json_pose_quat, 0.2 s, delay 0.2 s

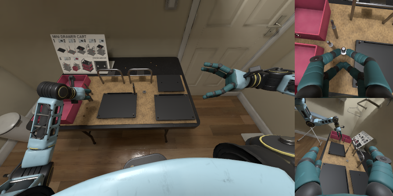R 365 -315 307, 33 93 -16, 90 -25 36, 112, tips 19 -66 131, 19 66 131, -19 66 131, -19 -66 131. L 543 281 124, 53 -3 -85, -6 -100 0, 7, tips 18 11 130, 19 -13 131, -19 -6 130, -19 3 130. Base. Camera 123 -15 601, 57 -11 -82, -19 -98 0
{"right": {"position": [0.365, -0.315, 0.307], "rotation": [0.268, -0.529, -0.549, -0.589], "gripper": 0.112, "thumb": [0.019, -0.066, 0.131], "index": [0.019, 0.066, 0.131], "middle": [-0.019, 0.066, 0.131], "ring": [-0.019, -0.066, 0.131]}, "left": {"position": [0.543, 0.281, 0.124], "rotation": [0.010, 0.960, -0.028, 0.277], "gripper": 0.007, "thumb": [0.018, 0.011, 0.130], "index": [0.019, -0.013, 0.131], "middle": [-0.019, -0.006, 0.130], "ring": [-0.019, 0.003, 0.130]}, "base": [0.000, 0.000, 0.000]}

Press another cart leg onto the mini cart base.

{"left": {"position": [0.589, 0.211, 0.131], "rotation": [0.008, 0.961, -0.024, 0.277], "gripper": 0.000, "thumb": [0.018, -0.009, 0.120], "index": [0.019, 0.018, 0.112], "middle": [-0.019, 0.022, 0.111], "ring": [-0.019, -0.026, 0.109]}}
